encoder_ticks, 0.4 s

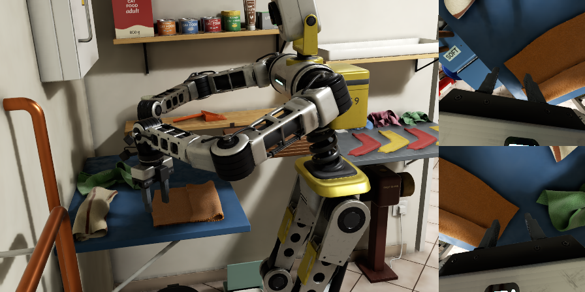R joints 77 28 -85 84 81 -87 11, 487 -112 68, -2 2 -100, 70 -71 -3, 53. L joints 69 27 -74 84 73 -94 9, 489 113 68, -2 -2 -100, -71 -70 3, 53. Torso joints 441. Base. Camera 440 1231 588, -11 -94 -31, -99 13 -5
2922,2367,1075,3007,2965,1061,2176,53,2836,2352,1205,3002,2875,981,2148,53,441,0,0,2048

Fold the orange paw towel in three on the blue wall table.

2896,2362,1067,2994,2944,1086,2176,53,2812,2344,1195,2983,2854,1009,2144,53,441,0,0,2048
